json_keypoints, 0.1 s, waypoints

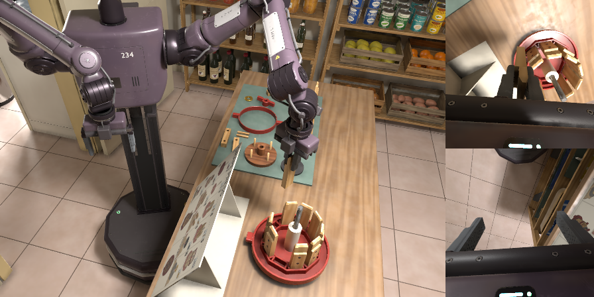R 321 -34 1097, 0 0 -100, 0 100 0, 110. L 468 473 1115, 0 1 -100, 83 56 0, 15. Base. Camera 1135 164 1856, -71 12 -70, 15 99 2
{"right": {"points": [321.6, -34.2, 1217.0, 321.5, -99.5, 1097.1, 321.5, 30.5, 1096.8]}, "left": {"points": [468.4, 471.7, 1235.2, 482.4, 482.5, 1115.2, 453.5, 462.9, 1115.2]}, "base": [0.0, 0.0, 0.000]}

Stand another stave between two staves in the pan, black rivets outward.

{"right": {"points": [321.3, -34.1, 1217.1, 321.2, -99.2, 1097.2, 321.2, 30.8, 1097.1]}, "left": {"points": [489.1, 454.2, 1237.9, 497.4, 460.7, 1118.0, 481.3, 448.8, 1117.9]}, "base": [0.2, -0.3, 0.000]}
